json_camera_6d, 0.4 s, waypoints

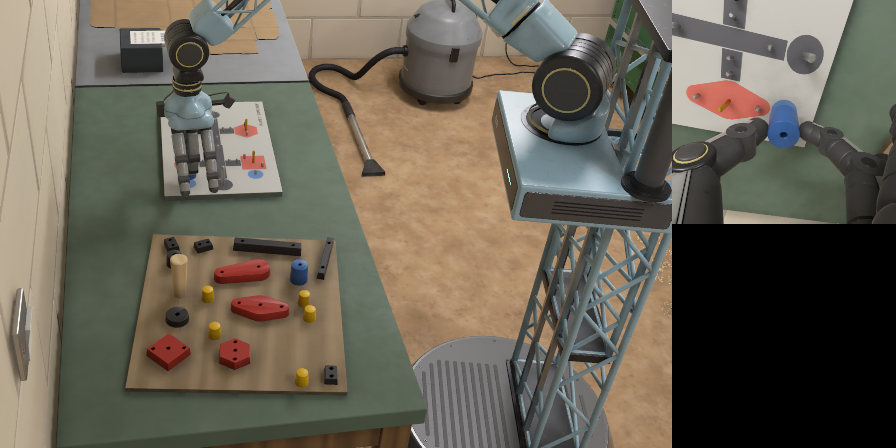R -324 -139 1935, -9 79 61, 33 60 -73, 30, tips 0 -28 176, 30 111 168, 0 26 178, -30 111 168. Base. Camera 2031, 9 -79 -61
{"arm": {"position": [-0.324, -0.139, 1.935], "rotation": [0.938, -0.139, 0.317, 0.334, 0.600, -0.727], "gripper": 0.030, "thumb": [0.000, -0.028, 0.176], "index": [0.030, 0.111, 0.168], "middle": [0.000, 0.026, 0.178], "ring": [-0.030, 0.111, 0.168]}, "base": [0.000, 0.000, 0.000]}

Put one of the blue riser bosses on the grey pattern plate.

{"arm": {"position": [-0.327, -0.130, 1.943], "rotation": [0.938, -0.139, 0.316, 0.334, 0.600, -0.727], "gripper": 0.016, "thumb": [0.000, -0.025, 0.175], "index": [0.030, 0.111, 0.167], "middle": [0.000, 0.022, 0.177], "ring": [-0.030, 0.111, 0.168]}, "base": [0.000, 0.000, 0.000]}
